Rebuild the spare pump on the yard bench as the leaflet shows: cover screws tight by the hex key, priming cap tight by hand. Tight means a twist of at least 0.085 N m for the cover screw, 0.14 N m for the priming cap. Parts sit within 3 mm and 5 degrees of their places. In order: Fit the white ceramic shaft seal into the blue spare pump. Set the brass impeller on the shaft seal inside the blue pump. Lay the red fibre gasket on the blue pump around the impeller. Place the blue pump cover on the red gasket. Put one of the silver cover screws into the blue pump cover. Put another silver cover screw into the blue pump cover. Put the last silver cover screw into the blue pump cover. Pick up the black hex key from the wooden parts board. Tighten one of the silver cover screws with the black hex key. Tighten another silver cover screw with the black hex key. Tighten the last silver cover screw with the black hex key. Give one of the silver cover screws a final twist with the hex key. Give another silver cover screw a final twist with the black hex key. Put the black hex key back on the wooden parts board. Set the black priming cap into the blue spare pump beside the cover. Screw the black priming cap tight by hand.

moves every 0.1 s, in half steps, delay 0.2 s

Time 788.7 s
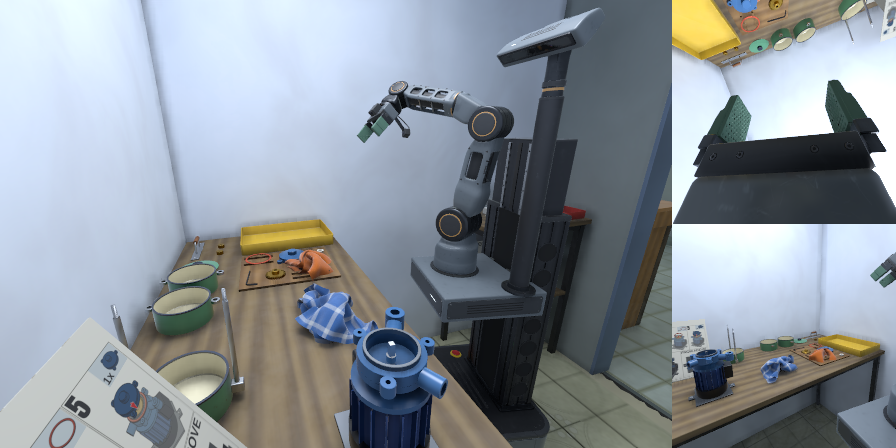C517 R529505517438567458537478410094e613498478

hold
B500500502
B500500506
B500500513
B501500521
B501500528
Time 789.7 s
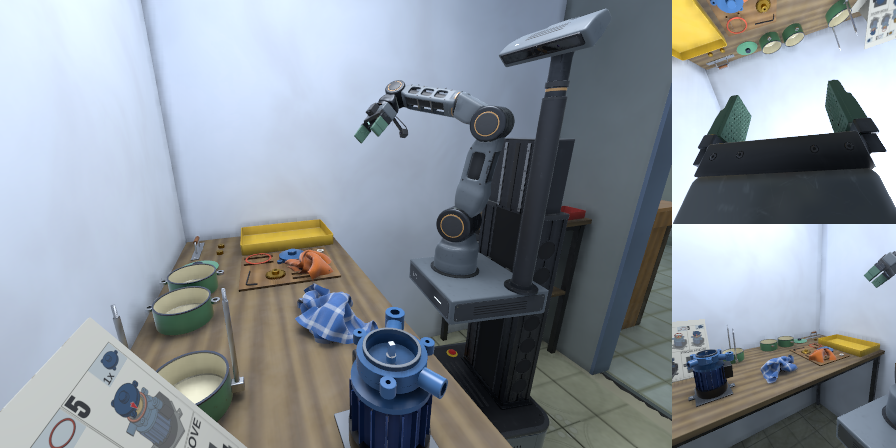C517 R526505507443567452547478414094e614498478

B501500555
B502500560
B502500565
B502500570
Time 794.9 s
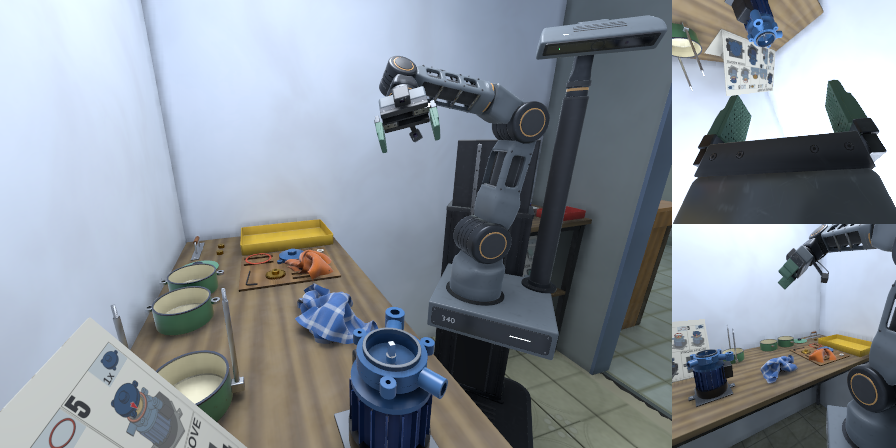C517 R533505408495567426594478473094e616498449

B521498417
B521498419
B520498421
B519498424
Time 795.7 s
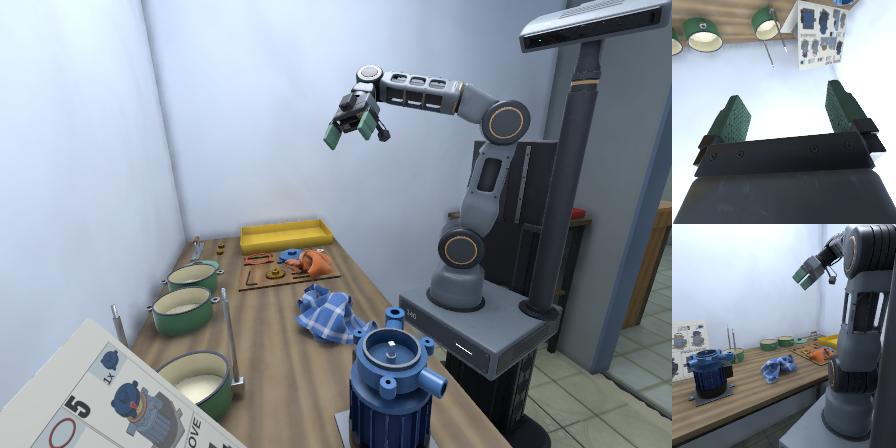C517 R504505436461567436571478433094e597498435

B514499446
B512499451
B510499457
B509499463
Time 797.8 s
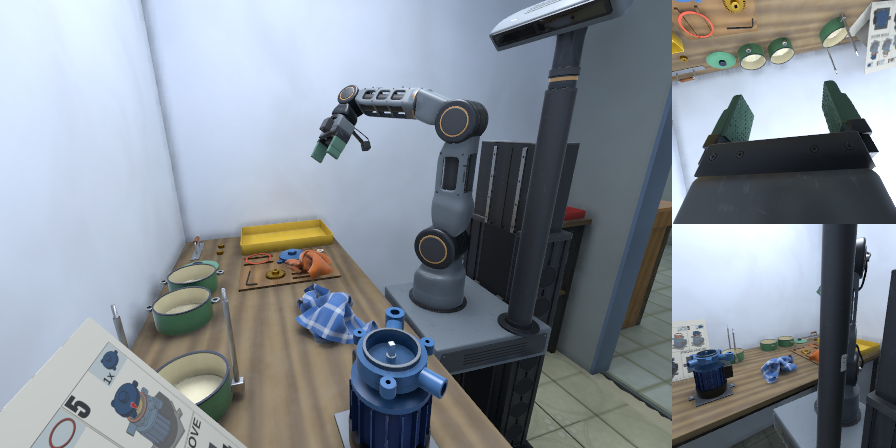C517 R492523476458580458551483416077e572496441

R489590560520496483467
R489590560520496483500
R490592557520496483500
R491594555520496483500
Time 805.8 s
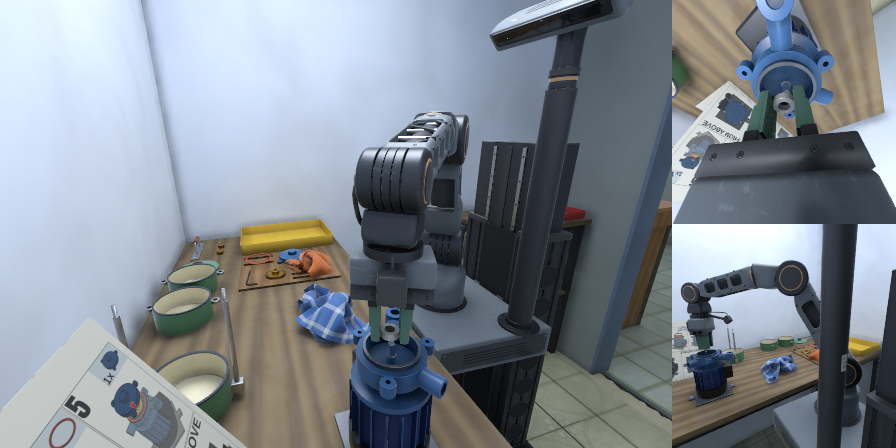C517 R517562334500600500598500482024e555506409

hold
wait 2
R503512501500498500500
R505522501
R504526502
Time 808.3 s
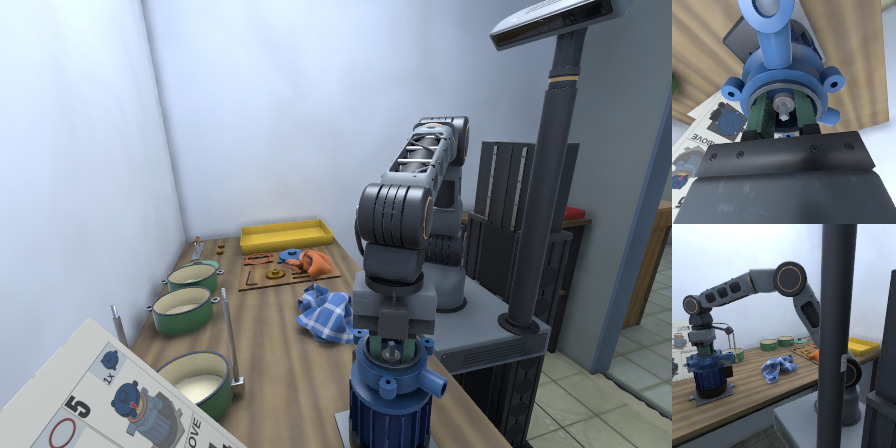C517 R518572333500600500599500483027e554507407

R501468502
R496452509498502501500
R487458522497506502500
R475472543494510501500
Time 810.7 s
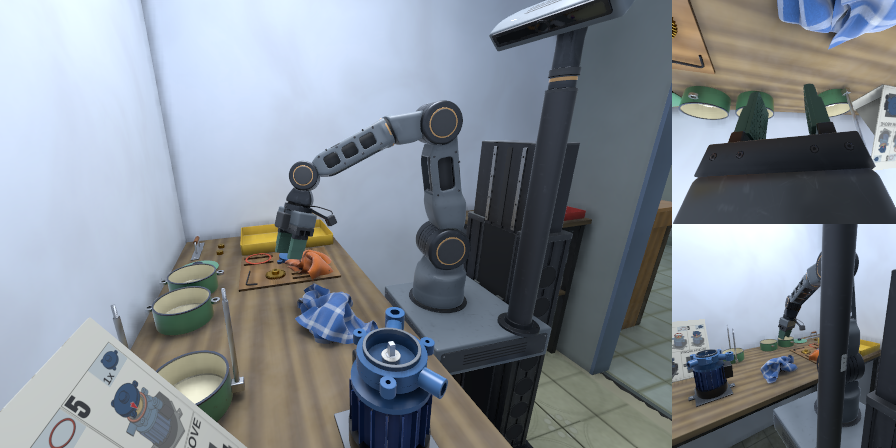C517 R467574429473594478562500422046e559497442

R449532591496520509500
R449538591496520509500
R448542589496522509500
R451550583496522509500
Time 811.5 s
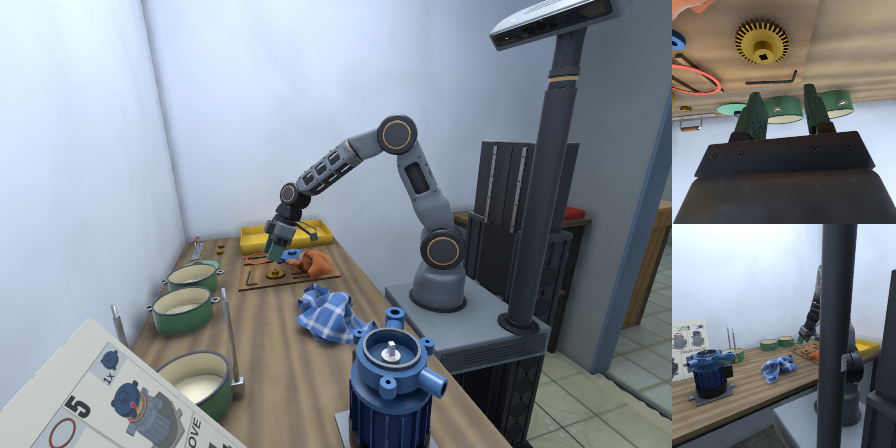C517 R448593464456588483536500407046e539504452

R498520504
R500504500
hold
hold
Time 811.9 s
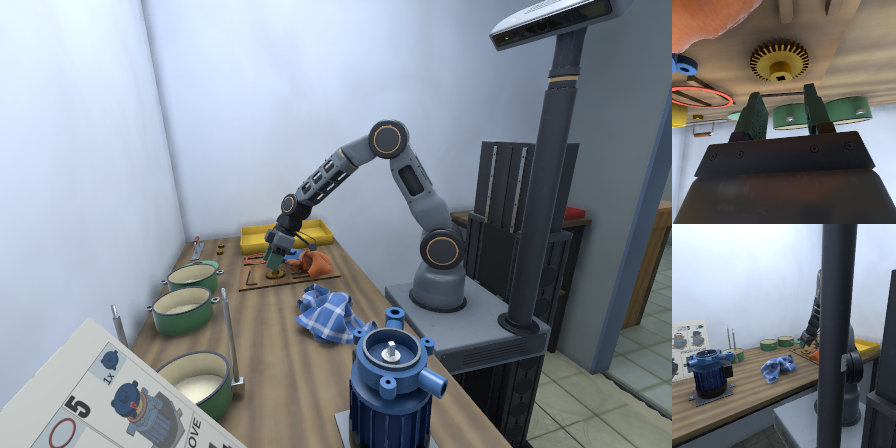C517 R447598466454587484533501406046e536506453

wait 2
R500506500499510498500
R500512500499520498500
R501516502500518500500
R501518502500512500500
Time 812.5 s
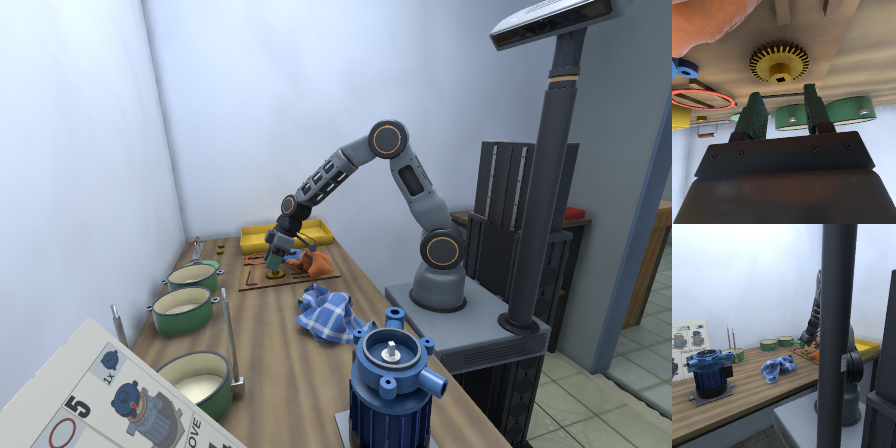C517 R447599466453588487526500403046e535506453

R500518500
R502516499500502500500
R500510500
R500504500
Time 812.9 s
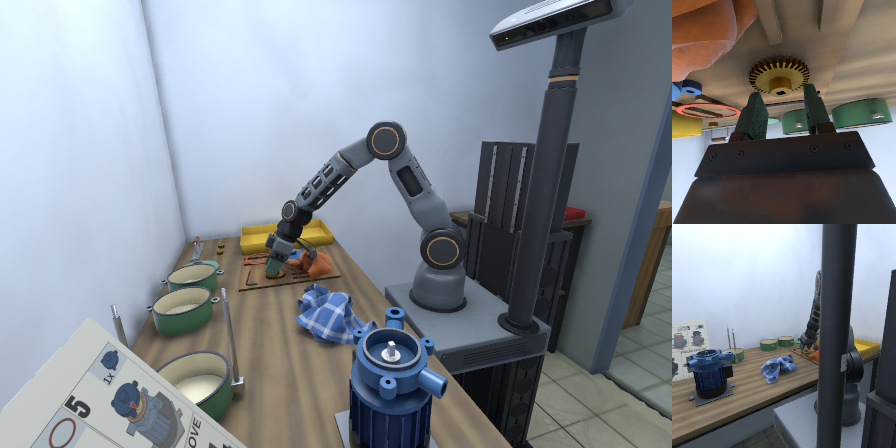C517 R447603466453587490521500402046e534507453

hold
R500500500500500500495
hold
R500500500500500500495
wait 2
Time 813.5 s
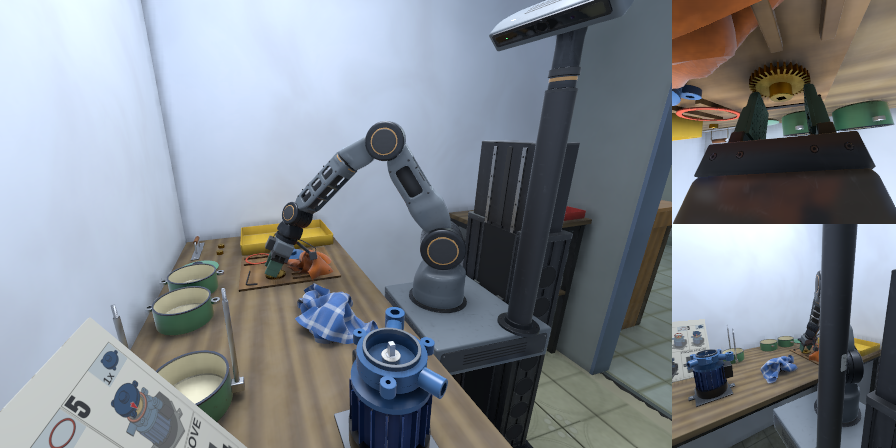C517 R447604466453587490521500402046e534507453

R500498500500500500495
hold
R500500500500500500495
R500500500500500500495
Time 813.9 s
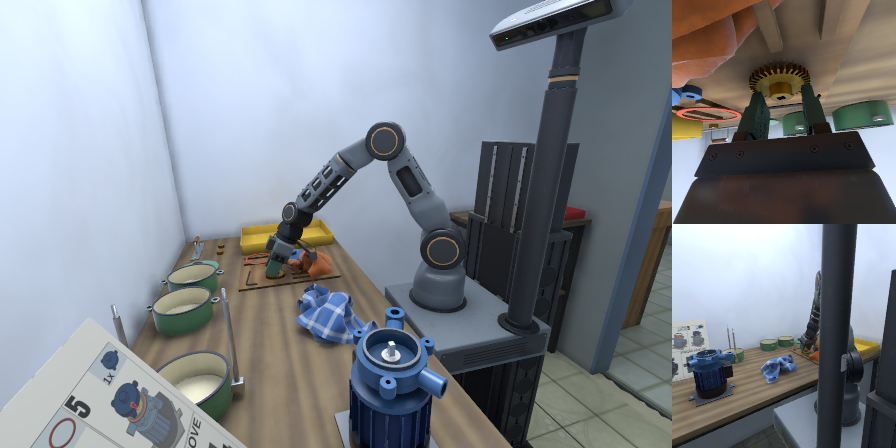C517 R447603466453587490521500402038e534507453

R500500500500500500495
hold
R500500500500500500495
hold
R500500500500500500495
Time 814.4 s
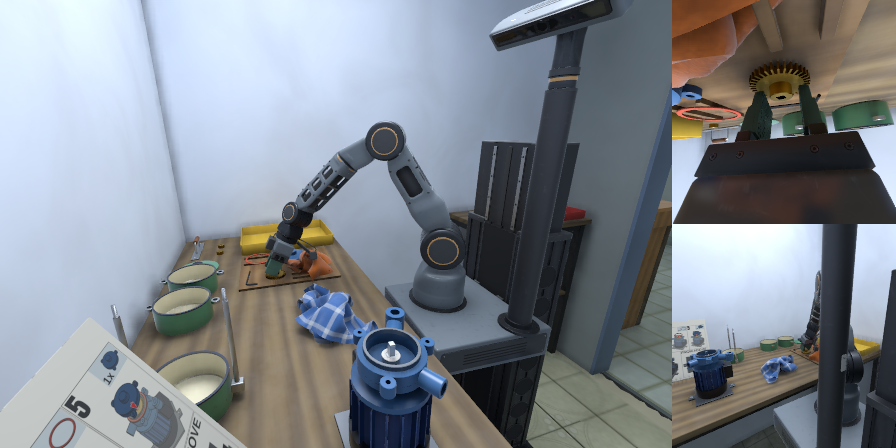C517 R447604466453587490521500402031e534507453

hold
R500500500500500500495
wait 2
R500500500500500500495
hold
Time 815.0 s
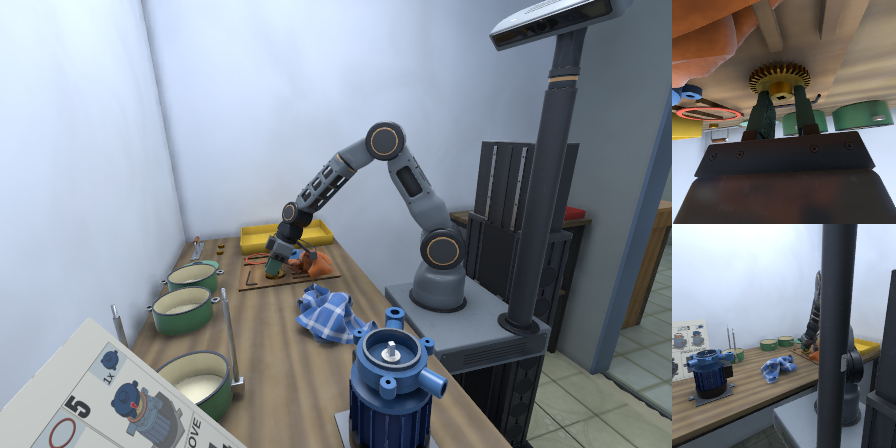C517 R447604466453587490521500402026e534507453

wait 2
R500500500500500500495
hold
R500498500500500500495
R502482499500498500504
R502462496500496500500
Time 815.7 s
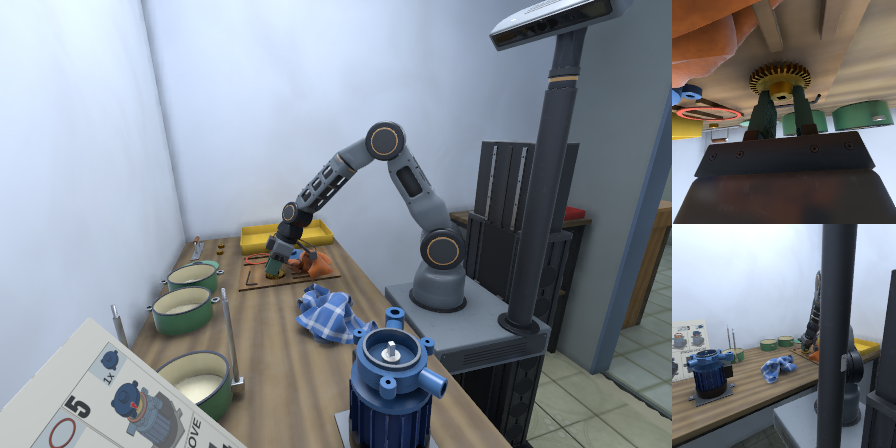C517 R447604466453587490521500402023e534507453

R507448484500490500500
R514442468500484500500
R527440447500480500500
R539440428500476500500
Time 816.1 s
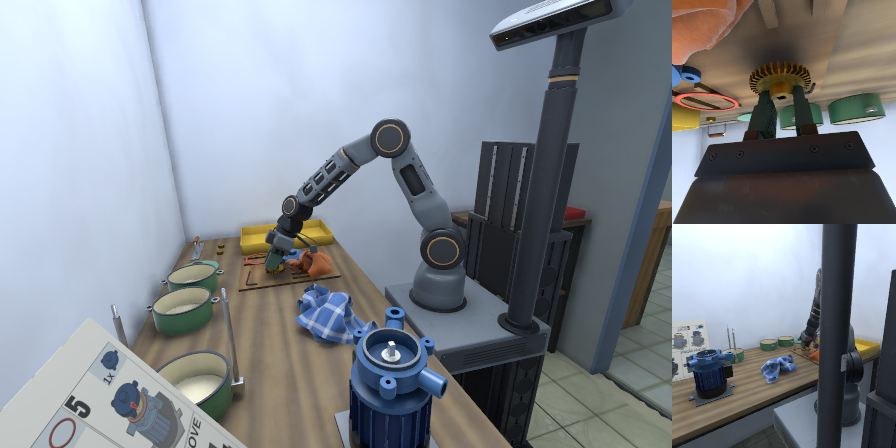C517 R449594462453587487527500404023e540504450

R543446416500472500500
R545450412499472498500
R546456410499472498500
R548460409498472501500
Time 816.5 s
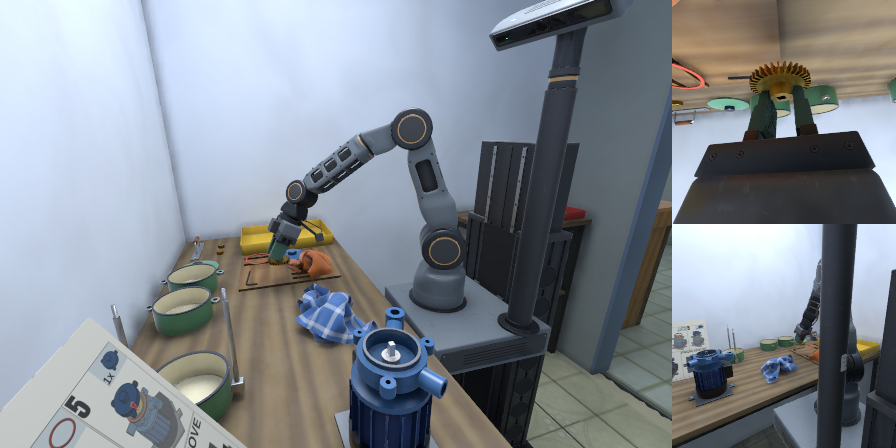C517 R456583448456587480543501410023e553499445

R548464409498472501500
R549464406499472498500
R548466404499472498500
R550468405500470500500
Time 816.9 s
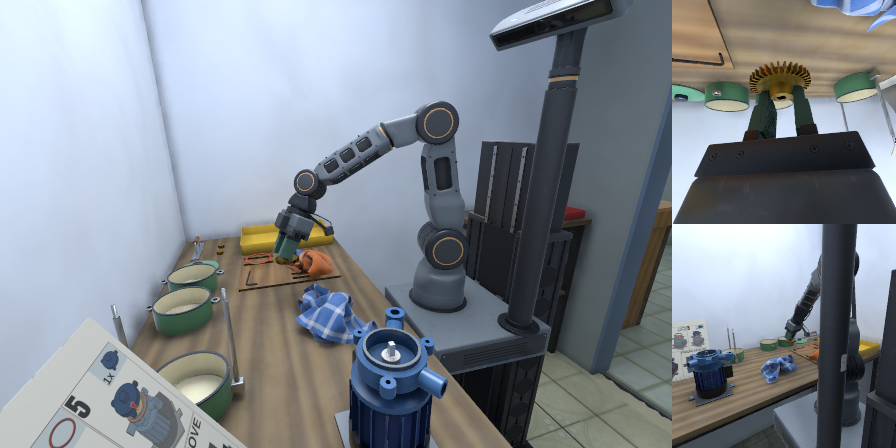C517 R466575428461587471560500420023e564497442

R550470405500472500500
R550472405499472498500
R551474402497472499500
R549474403498472501500
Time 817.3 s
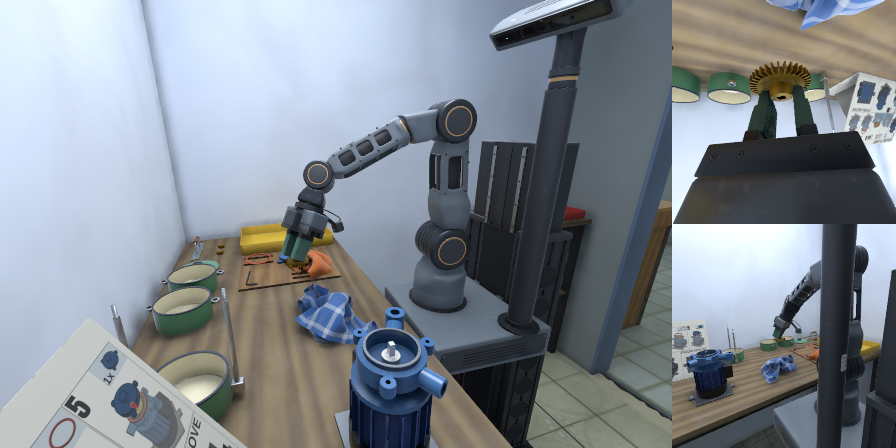C517 R477568407468588464575501434023e571496442

R552474404500472500500
R552476404499470498500
R551478402497470499500
R551480402497472499500
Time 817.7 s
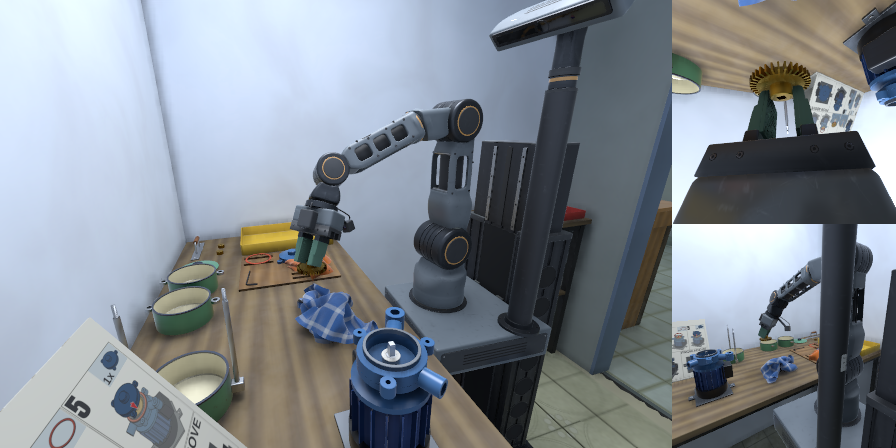C517 R488563387476588458587501451023e573496443

R551480402500472500500
R551482402500472500500
R553486401499472498500
R554488403497472499500
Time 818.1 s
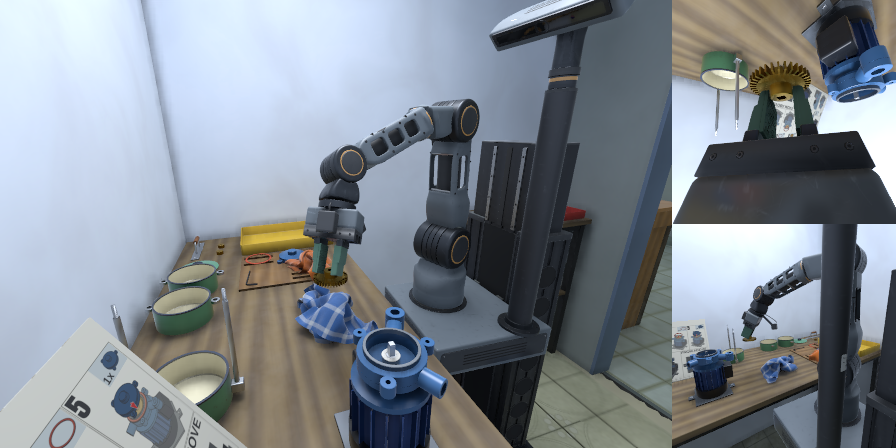C517 R500558364486588454596501473023e569496440

R553490401497472499500
R551492402499472498500
R547498411500474500500
R542506422498476501500
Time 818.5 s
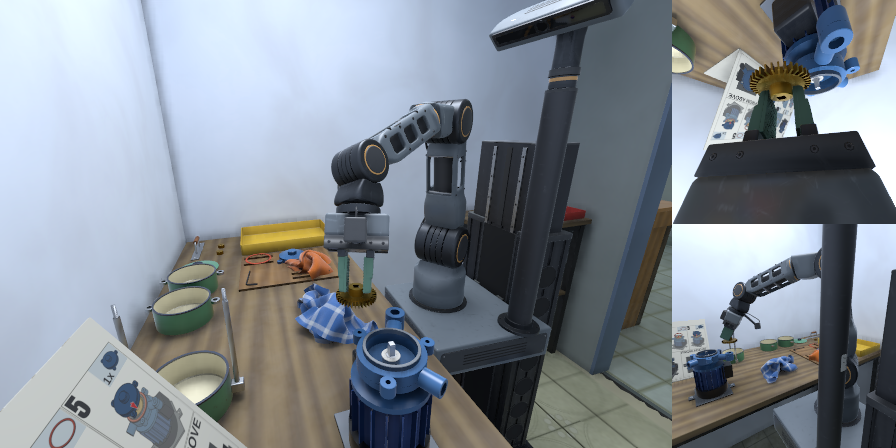C517 R510556345495588452600500491023e564497432

R530516445497482499500
R517524466499488498500
R507516484
R501506495
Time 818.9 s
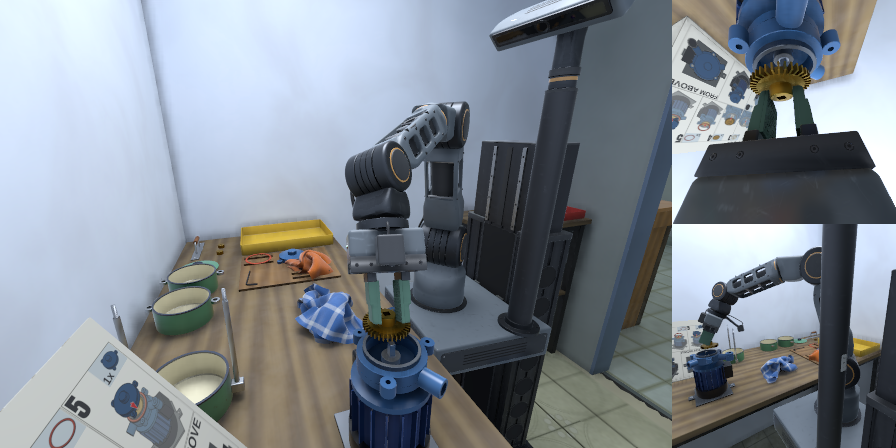C517 R518559331503588452600500507023e560499424

hold
hold
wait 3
R500504500
R502508499
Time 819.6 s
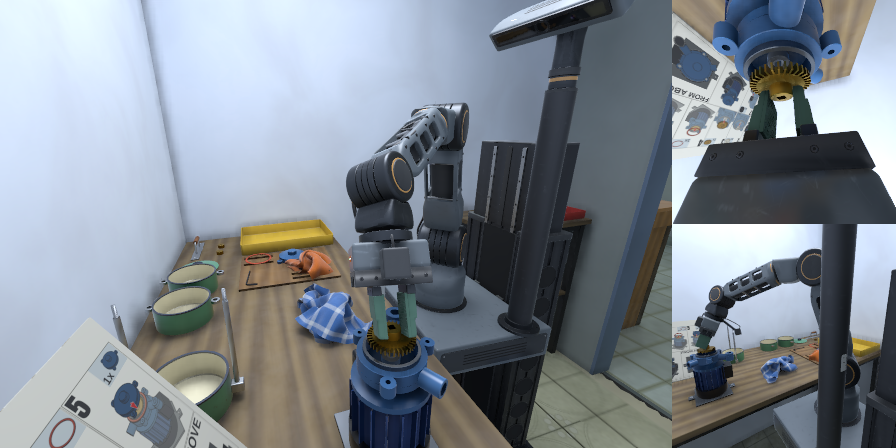C517 R518560330504587452600500507023e560499424

R502508499
R502504499
R500502500
R497502499
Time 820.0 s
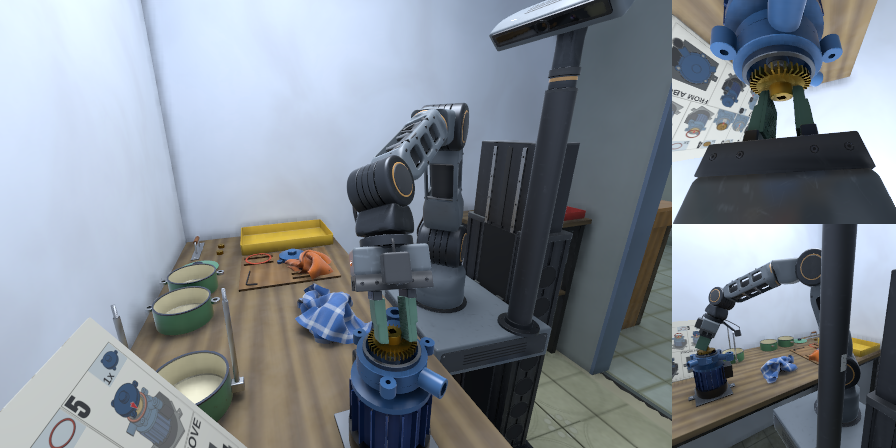C517 R518562330504587452600500507023e560500423

R498508501
R500514500
R501518502
R501516502
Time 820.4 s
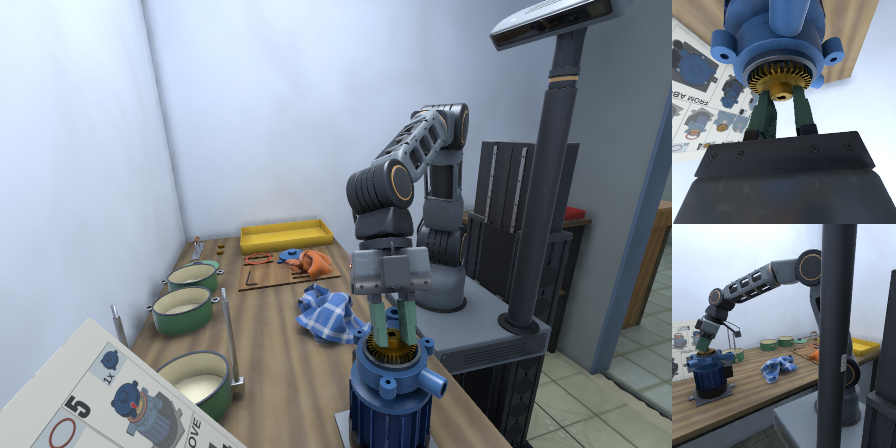C517 R518564329504587452600500507023e559500423

R500510500
hold
hold
R500502500500500500511
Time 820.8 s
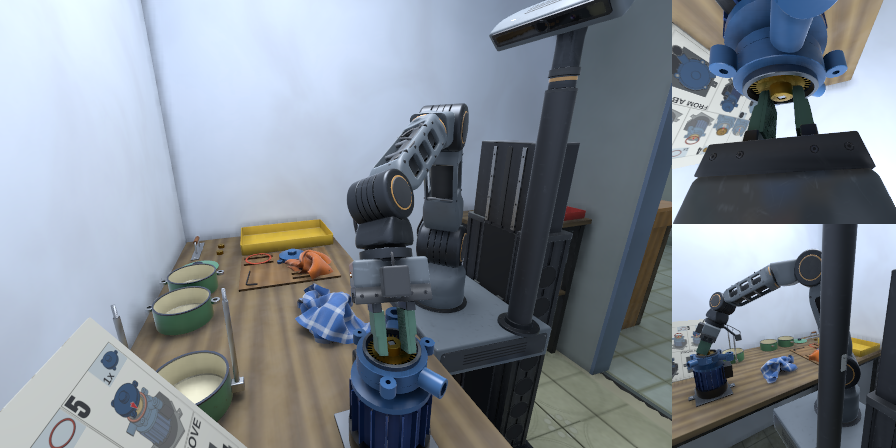C517 R518566330504587452600500507023e559500422

hold
hold
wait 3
R498488504
R496468509501496502500
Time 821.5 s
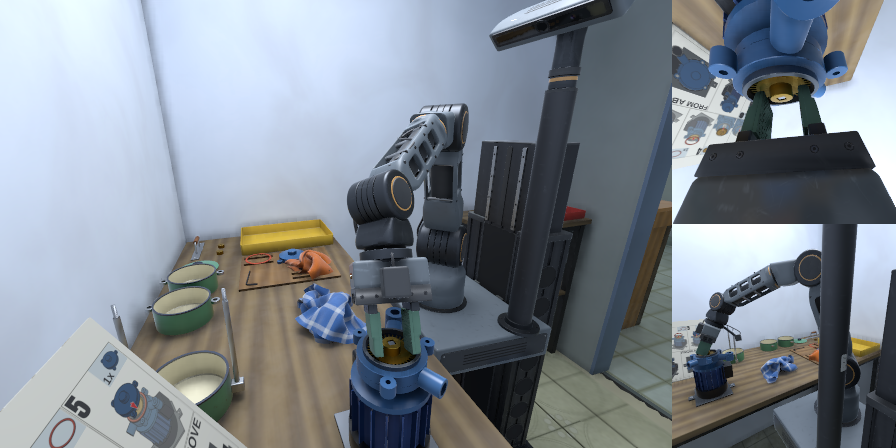C517 R518566329504587452600500507034e559500422

R487462529503488501500
R471474557505480501500
R457488579505474501540
R452496591507470500540
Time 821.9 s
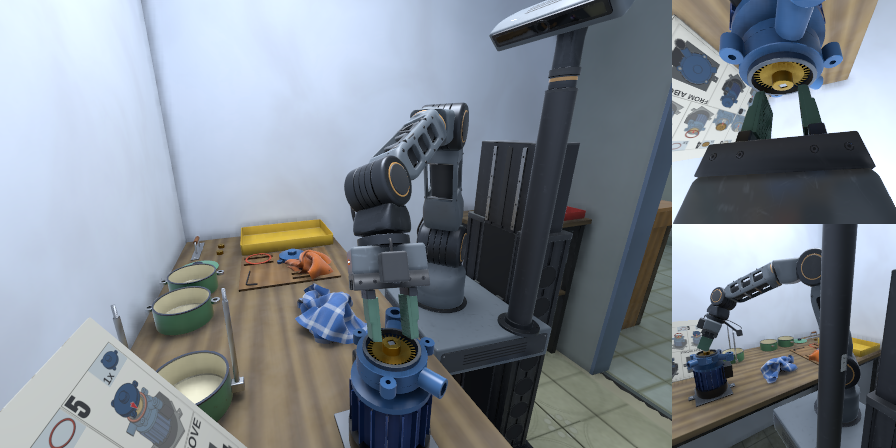C517 R516560334506588453599500513034e560499426

R451502597508468502540
R450506600509466504540
R448510601509466504540
R446512600508468502537
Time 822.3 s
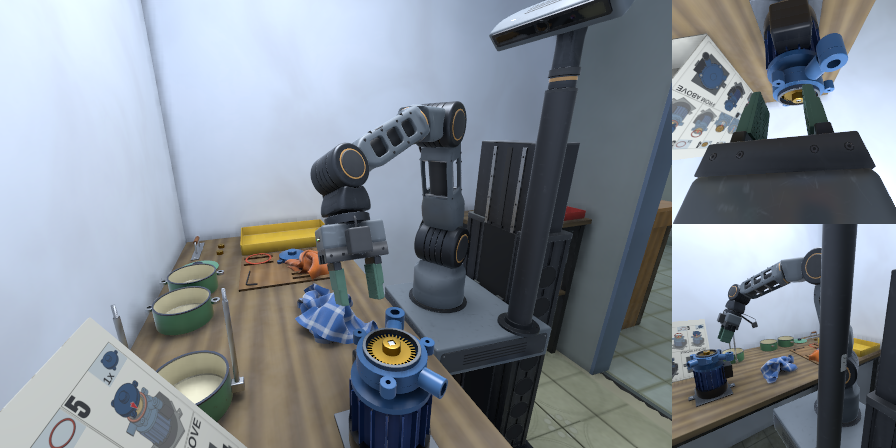C517 R506560354514591460594501535052e559498431

R447512602509468504500
R447514599508466505500
R449516598508466505500
R447516599508466505500
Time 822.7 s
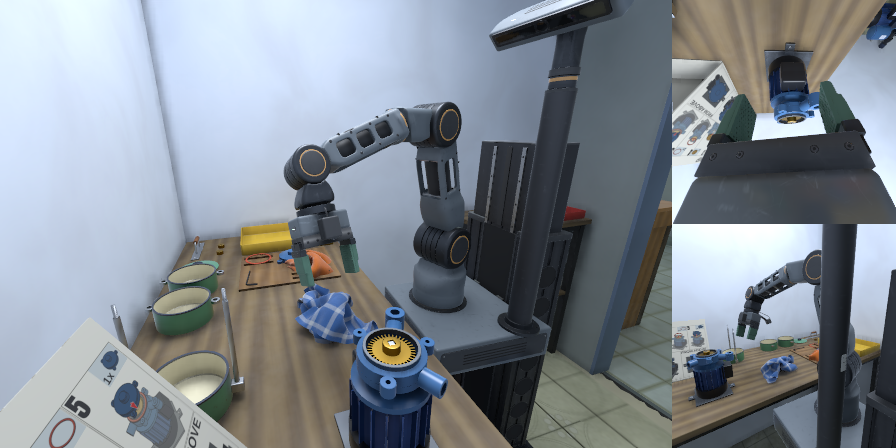C517 R495562375520593469582501557088e555499433

R447516602509466507500
R446518600507468508500
R446520600507468508500
R446520600507466508500
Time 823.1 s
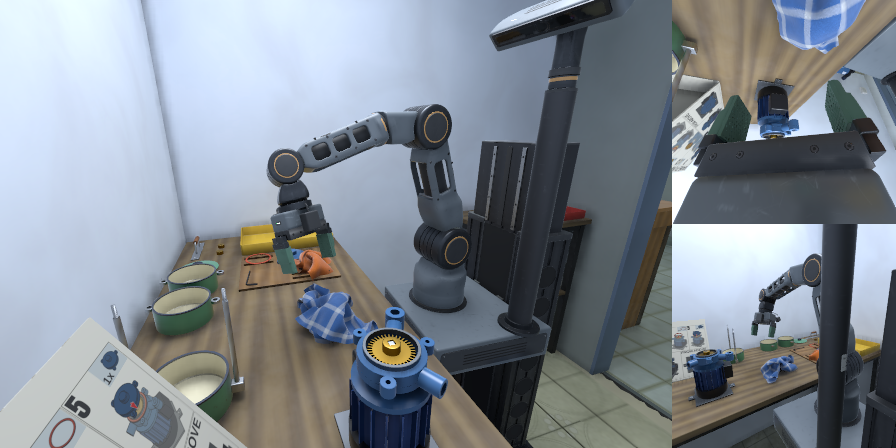C517 R483566399523595480564501577094e549500435

R446520600507466508500
R447522599505468509500
R447524599505468509500
R445524598505466509500
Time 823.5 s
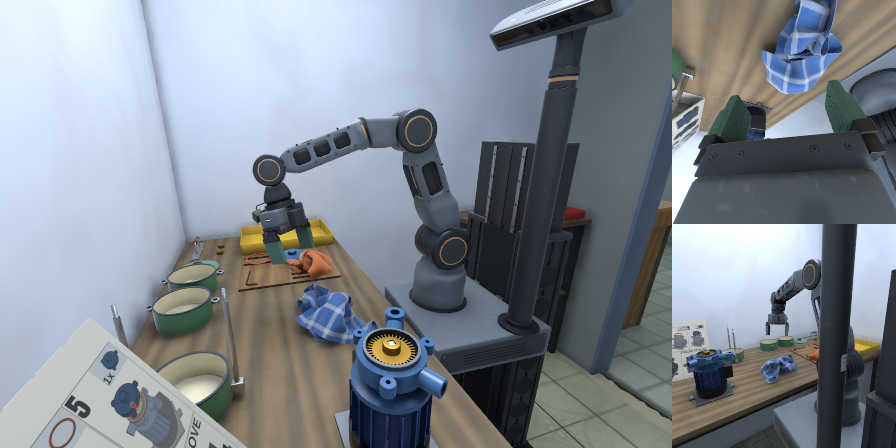C517 R473569418522597488546500589094e542502438

R445524598503466510500
R445526598502466508500
R445526598502466508500
R444528597503466510500
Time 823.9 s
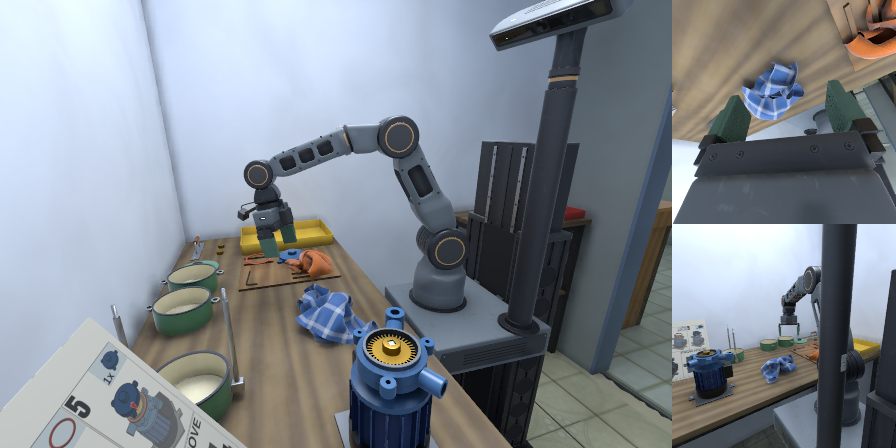C517 R462574439518598495523501597094e534506442

R445530596502468511500
R445532596501468509500
R445534596501466509500
R447536595499466510500
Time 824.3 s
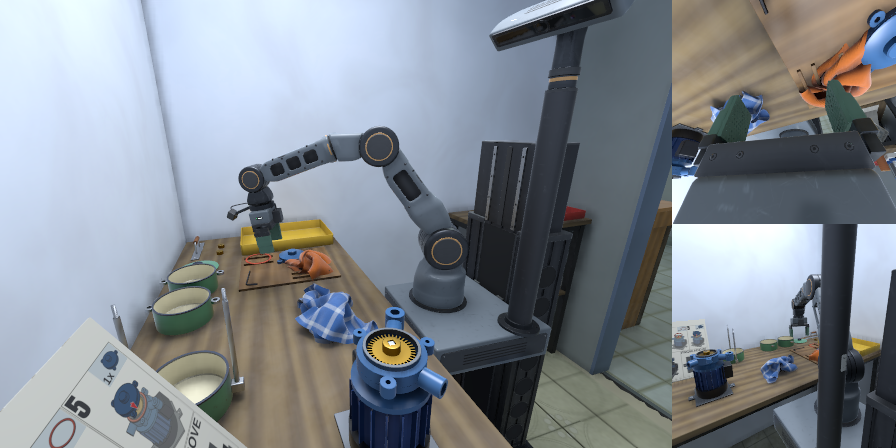C517 R451580460513599500498501600094e524513449

R448540592499468510500
R448544592499468510500
R451548585499468510500
R455554576499468510500
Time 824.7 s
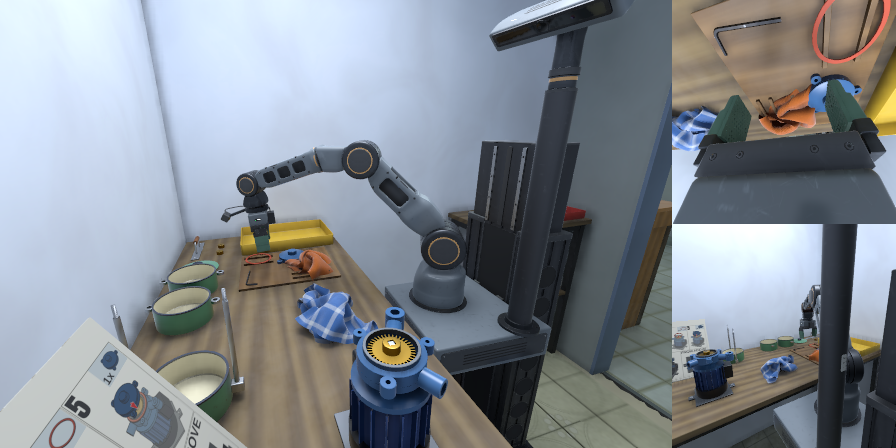C517 R440587480507600501474501597094e515523458

R465556558498474508500
R479554536499480505500
R489540516500488504500
R494520506
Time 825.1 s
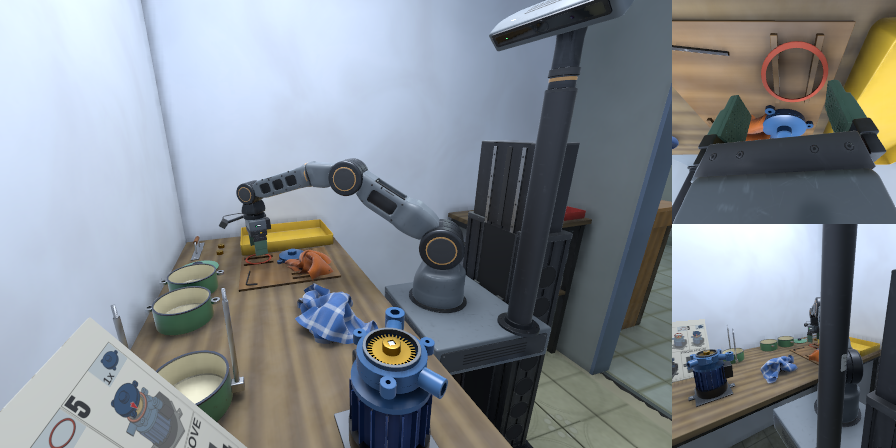C517 R432598494501600500454501589094e508534466

hold
hold
hold
hold
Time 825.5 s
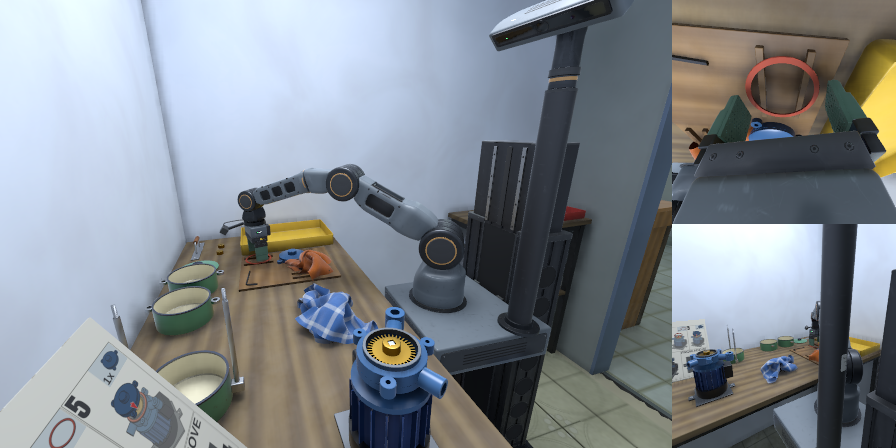C517 R430602496499600500451500587094e508535466

R501508497
R501516497
R499518498
R499516498
R500510500
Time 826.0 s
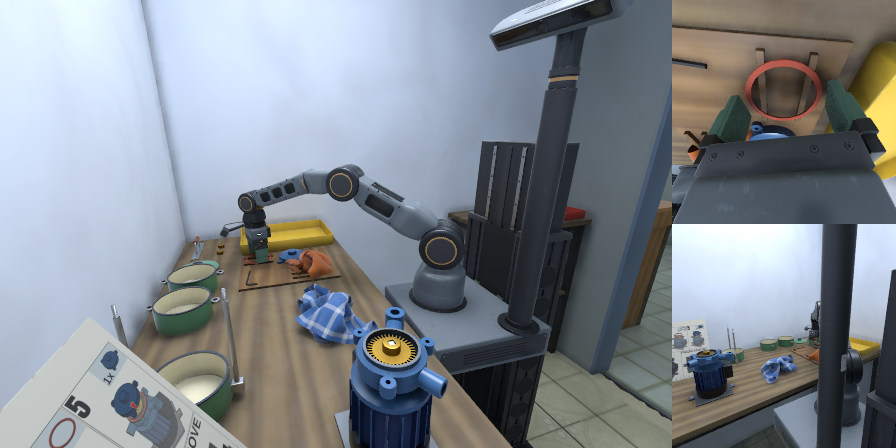C517 R430605495500600500451500587094e508536466

hold
hold
R500498500499500498497
hold
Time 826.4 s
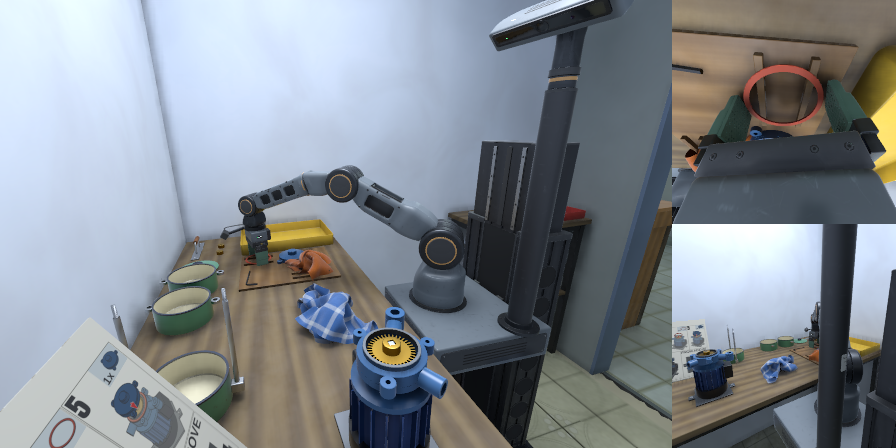C517 R430606495499600500451500587094e507536466

R500500500
hold
hold
R500500500500500500497
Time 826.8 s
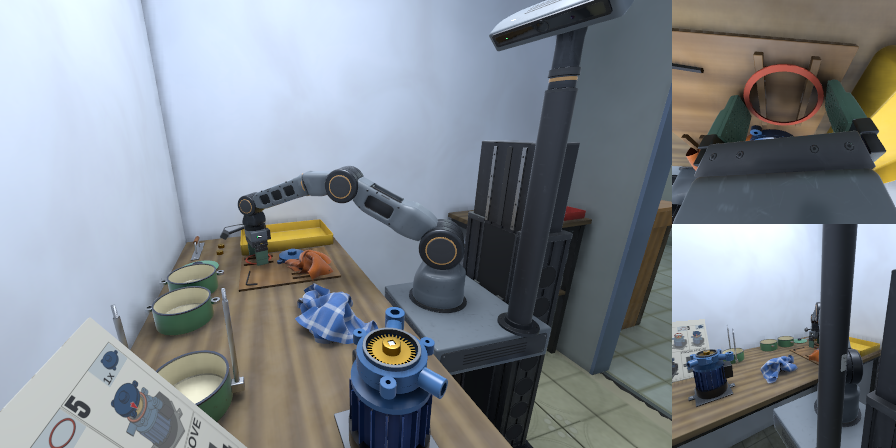C517 R431606495500600500451500587091e507537466

hold
R500500500500500500497
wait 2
R500496500
R499480498
R501462495
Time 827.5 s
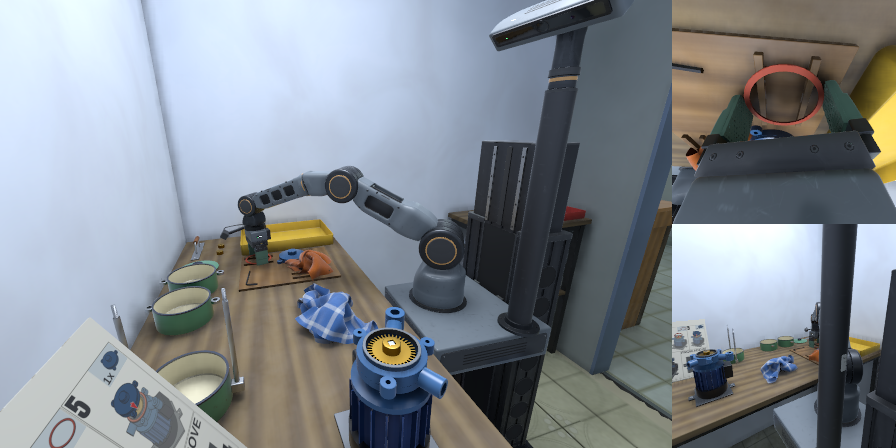C517 R431606495500600500451500587088e507537466

R511450479
R522446463
R532444441
R542448422
